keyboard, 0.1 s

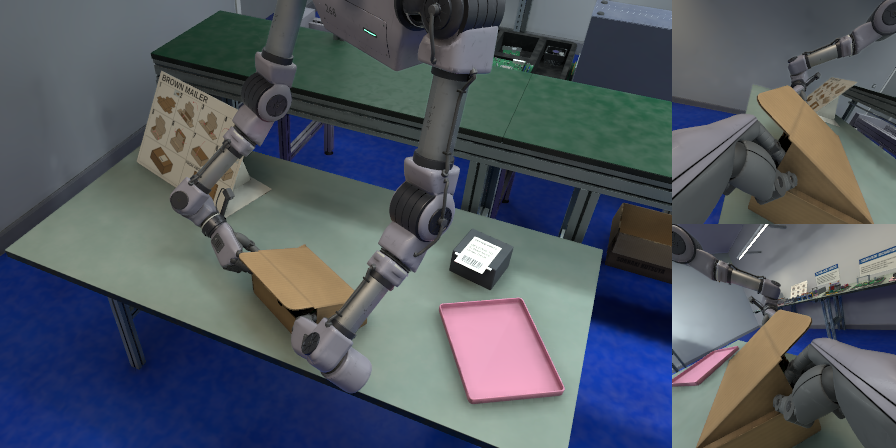R -157 1019 1045, 82 58 1, 5 -6 -100, 0, tips 15 40 123, 21 53 124, 5 55 127, -12 43 56, -28 40 51. L -19 1018 862, 22 58 78, 95 5 -30, 2, tips 17 -37 124, 21 -54 127, 5 -53 127, -12 -43 56, -28 -40 51. Base. Camera 1112, 1 65 76, 100 -1 0

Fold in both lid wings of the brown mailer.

R> d1 r7 k1 q1 thumb -1 -6 2 index 0 4 1 middle 0 7 3 L> d1 r7 j1 x2 thumb 0 7 1 index 0 -6 1 middle 0 -5 2
